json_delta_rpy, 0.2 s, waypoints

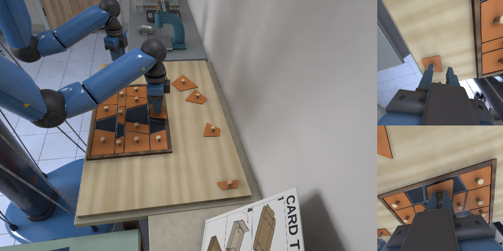R 486 10 80, 1 -1 -100, -12 -99 0, 14. L 341 319 75, 0 -1 -100, -47 -89 1, 35. Base. Camera 473 -619 682, 14 66 -74, 99 -14 6

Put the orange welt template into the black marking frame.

{"right": {"position": {"x": -6.1, "y": 17.7, "z": -3.4}, "rotation": {"roll": 0.0, "pitch": 0.0, "yaw": -2.5}, "grip": 0.00}, "left": {"position": {"x": -0.3, "y": 21.7, "z": -4.4}, "rotation": {"roll": 0.5, "pitch": 0.2, "yaw": -7.5}}, "base": {"forward": -0.1, "left": -0.1, "turn_left": 0.0}}
